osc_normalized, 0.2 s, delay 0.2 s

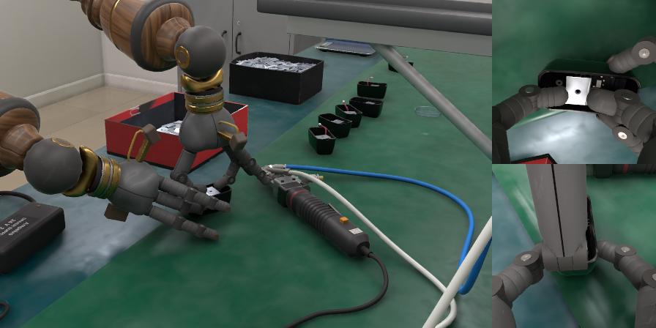R 659 49 30, 40 81 -44, 90 -44 0, 35, tips 0 -28 145, 23 85 141, 0 25 146, -23 86 141. L 676 86 33, 4 8 -100, -45 -89 -9, 14, tips 0 20 129, 23 -91 138, 0 -12 131, -23 -91 139. Camera 1151 -625 447, -46 80 -39, 86 51 3

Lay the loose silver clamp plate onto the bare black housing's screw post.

[0.000, 0.000, 0.000, 0.000, 0.000, 0.000, 0.68, 0.000, 0.000, 0.000, 0.000, 0.000, 0.000, 0.000, 0.000, 0.000, 0.000, 0.000, 0.000, 0.000, 0.000, 0.000, 0.000, 0.000, 0.000, 0.68, 0.000, 0.019, 0.001, 0.000, 0.000, 0.000, 0.000, -0.019, 0.000, 0.000, 0.000, 0.000]
